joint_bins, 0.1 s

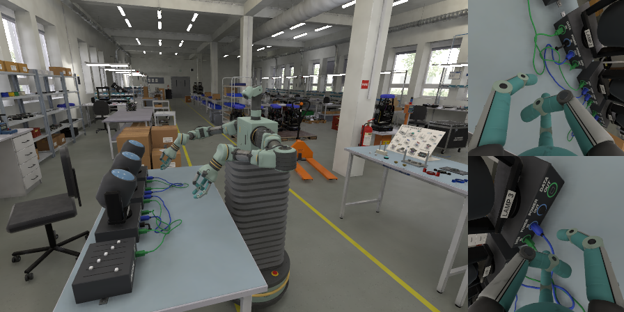R joints 71 47 -77 108 66 -87 -90, 625 -238 954, 65 0 -76, -76 1 -65, 41, tips 0 29 102, 25 15 147, -24 14 147. L joints 97 83 -99 133 76 -75 -100, 473 383 1019, 65 0 -76, 76 0 65, 36, tips 0 -28 102, 22 -12 147, -21 -13 147. Torso joints 387. Base. Camera 584 1410 1505, -27 -92 -29, -96 28 1

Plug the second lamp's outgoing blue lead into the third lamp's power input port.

128 142 130 141 131 129 126 73 128 128 128 128 128 128 128 128 128 128 128 128 128 128 128 128 65 128 128 128 128 128 128 128 128 128 128 128 128 128
